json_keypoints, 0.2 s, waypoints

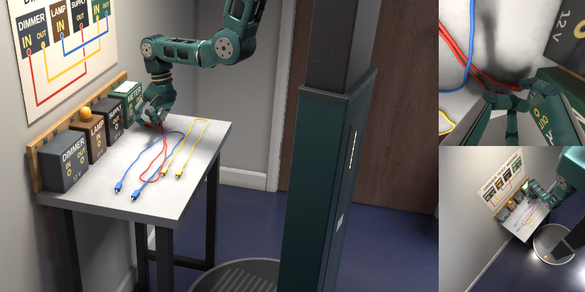R 446 -31 22, 41 -7 -91, 90 -15 42, 30, tips 0 23 124, 21 12 153, -21 12 152. Base. Camera -400 1049 672, 43 -77 -47, -87 -50 3
{"arm": {"points": [396.5, -22.2, 131.2, 423.6, -27.3, 11.8, 468.6, -34.6, 32.8], "thumb": [0.0, 22.6, 123.8], "index": [20.6, 11.9, 152.6], "middle": [-20.7, 11.9, 152.3]}, "base": [0.0, 0.0, 0.000]}

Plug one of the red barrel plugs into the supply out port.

{"arm": {"points": [396.5, -22.2, 123.2, 423.6, -27.3, 3.7, 468.6, -34.6, 24.8], "thumb": [0.0, 22.5, 123.9], "index": [20.5, 11.8, 152.6], "middle": [-20.2, 12.1, 151.6]}}
